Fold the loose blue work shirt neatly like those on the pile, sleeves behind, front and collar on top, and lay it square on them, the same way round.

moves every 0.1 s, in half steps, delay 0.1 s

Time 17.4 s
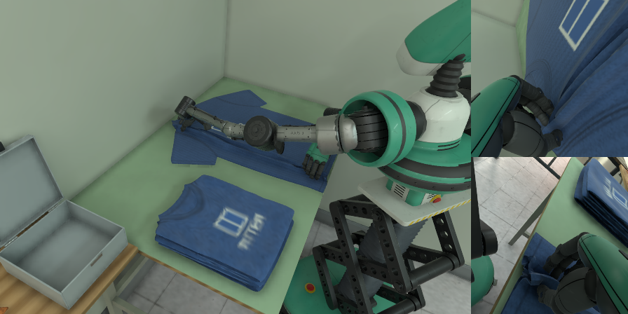C539 R584697468499600500454499411015t516534623i521563625m504564625r488559622l472561609e671667511 L455696529461590522460505408015t515469624i521437625m504442625r488444622l472442609e525641446

Lt500502501
L497512496
Lr500501500l500501500
R501506503 Lm500501500
Lt499500500i500501500
Rt500497501
Lm500501500r500501500l500501500
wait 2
Rt500505499i500497500m500498500 Lt501492498i500505499m500503499
Rt502518494i500490497m500494498 Lt502479493i500512497m500506497
Rt503530486i500483494m500490496 Lt504467485i500518493m500509495
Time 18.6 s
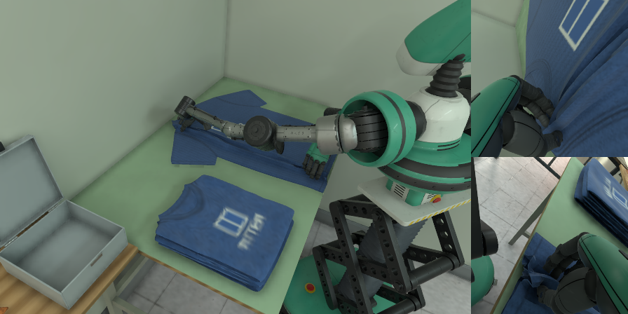C539 R584697468499600500454499411015t515533623i521563625m504564625r488559622l472561609e671667511 L455696529461590522460505408013t515469624i520438625m504443625r488446622l472444609e525641446

Rt504531483i500482493m501490496r500499500l500499500 L499510497t504467483i500519492m501510495r500501500l500501500
R499506502t504528485r500498500 L499510497
Rm501492497l500498500 Li499518493m501511496
Ri498483494m500491497 Lt504469483m500512495r500501500l500501500
Rt503529484m500490497r500497499l500498500 Li498519493r500502500l500502500
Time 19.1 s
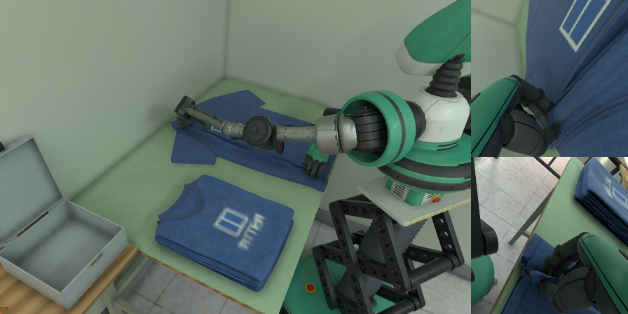C539 R584697468499600500454499411002t517542621i522559624m505559624r488558622l472559609e671667511 L455696529461590522460505408002t516460622i521442624m504444625r488447622l472445609e525641446

Ri498482493 Lt504468483i499520492m501513495
Ri499482493r500497499l500498500 Lr500502500l501502500
Rt504530483i499481492m500490496r500497500 Lt504467482i498520491m501513494r500502500l501502500
Lt503465481i493517492m499515493r500502500l500502500
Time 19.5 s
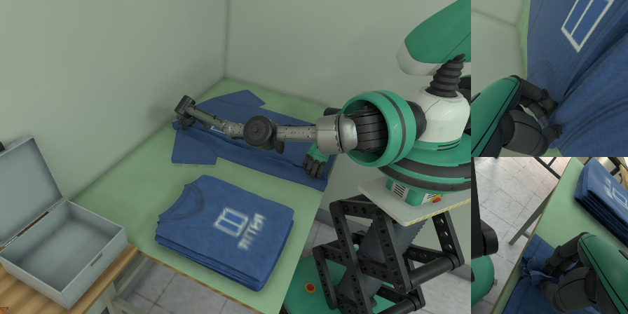C539 R584697468499600500454499411002t516541622i522558624m505558624r487557622l472557609e671667511 L455695529461589522460505408002t518462623i528446624m506444626r488449622l472447609e525641446

Rt504531483l501499500 L500516496i491515493m499515493r500502500l500502500
Lt503464481
Rm501490496 L499512497i494518492r500501500l500501500
R499506502r500498499l500499500 Li501521491m503513494r500501500l500501500
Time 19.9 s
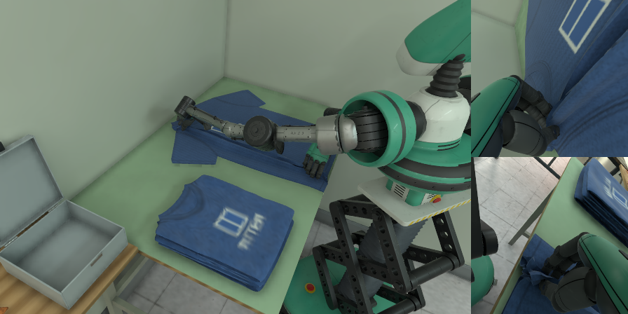C539 R584697468499600500454499411002t516541622i522558624m504558624r487556622l473556609e671667511 L455696529461590521460504408001t514461623i517444624m502447626r488451622l472449609e525641446

Lt506465481
Ri498480492 L498506499
L498508499
Rm500489496 Lm499514493
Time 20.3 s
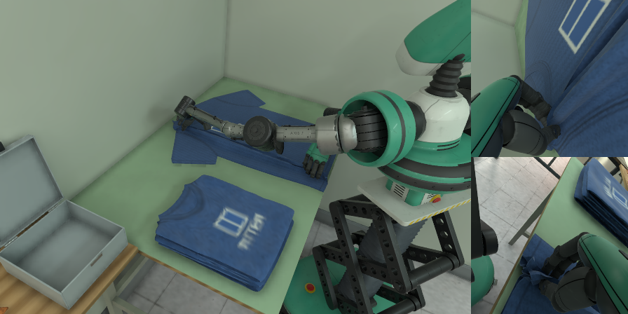C539 R584697468499600500454499411002t517541622i522558624m505558624r487555622l472555609e671667511 L455696529461590521460504408001t515461623i518444625m506447626r488452622l472450609e525641446

Rt503532482r500498499
Rl500499500 Lt505464480
Rm500489495r501497500 Li502522490r500501500l500501500
hold
Rt504533482i497480491
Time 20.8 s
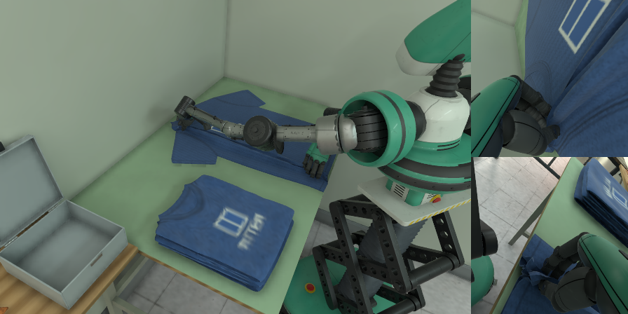C539 R584697468499600500454499411002t517541622i523558625m505557625r487555622l472555609e671667511 L455696529461590521460504408000t515461623i519444625m501448625r488452622l472450609e525641446

Rr500498499 Lt505463480
R501504503t504533482 L500508500
R500500504 L502504501
R500490504 L502494501i500523490m504513494
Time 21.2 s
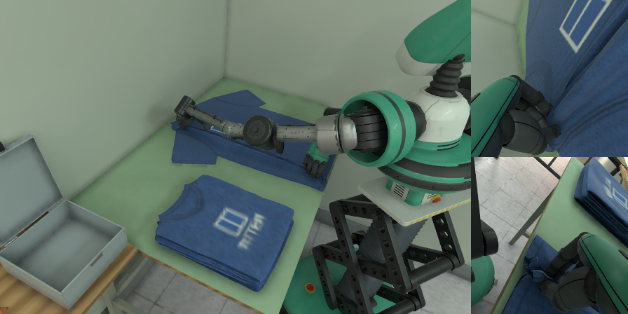C539 R584697468500600500454500411001t515542622i516559625m504557625r487554622l472554609e671667511 L455696529461590521460505408000t516461623i520443625m501448626r488453622l472451609e525641446

R500478504 L501482503499498502500
R503470504 L502472505m503514493
R505466503500502500500 L503466504t503469485i499519492m501512494
R504464505 L504464505502500501500t501477490i499515494m499510495
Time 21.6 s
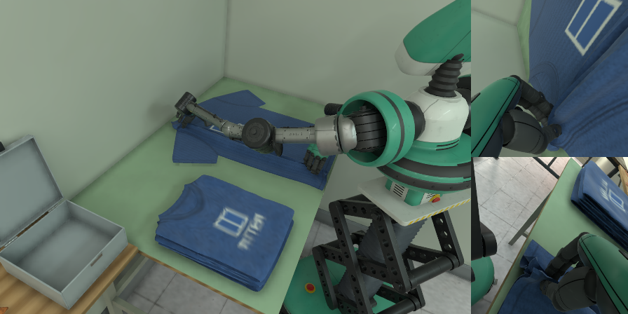C539 R584692469500600500454500411001t515542622i516559625m504557625r487554622l472554609e671665512 L455692530460589520461504408000t517461624i521444626m507448627r488453622l472451609e524642444

R503464504501502498500 L503466506502498501500t500482493i500512496m497509496
R503466504 L502466505
R503466504 L500464504501498503500
R503464504500502500500 L502464505t500480493
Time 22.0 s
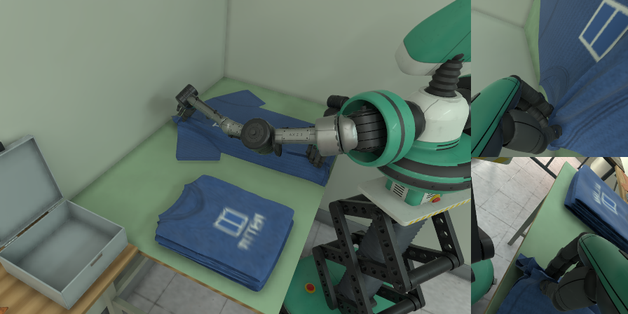C539 R585685470501600500453501412001t515542622i516559625m504557625r487554622l472554609e669663514 L455684531459589521462504408001t517462624i520444626m503449626r488453622l472451609e523641442

R503464504 L504466505
R504466505 L503466504502500501500
R504466505 L502466505502498501500i500513495
R503466504500502500500 L502466505502498501500m502508496
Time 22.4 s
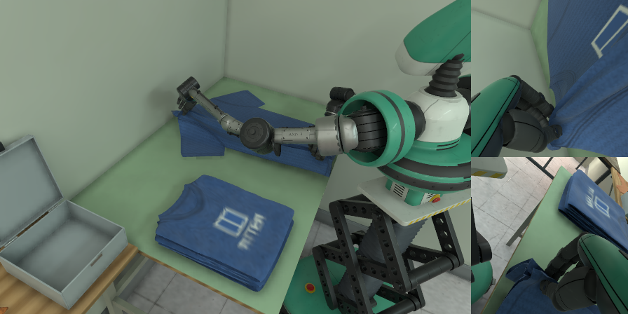C539 R586678471500600500452500412001t515542622i516559625m504557625r487554622l472554609e668661516 L456677532458588521462504408000t517462625i520444626m503449627r488453622l472451609e522640441

R503468504 L502468505
R504474502 L503474504
R502482501 L503482504501500503500
R502490501 L500490500
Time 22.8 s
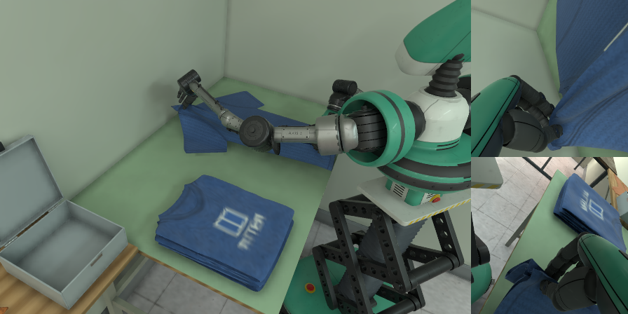C539 R586671472500600500451500413001t515542622i516559625m504557625r487554622l472554609e667659517 L456671533457588522463505407001t518462625i521444626m504449627r488453622l472451609e522638441

hold
hold
R500500500
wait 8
R502496501501502498500 L502496501
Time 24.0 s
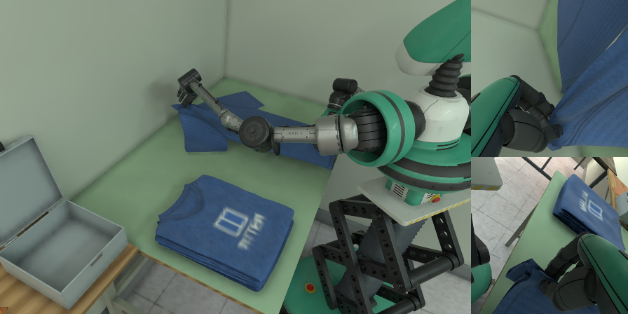C539 R586671472500600500452500413001t515542622i516559625m504557625r487554622l472554609e666658517 L456670533457587522463505407001t518462625i521444626m504449627r488453622l472451609e521638441

R502490501 L503490504
R503482504 L503482506500498500500
R506474506499502502500 L502476508
R507468508 L504468509502498501500
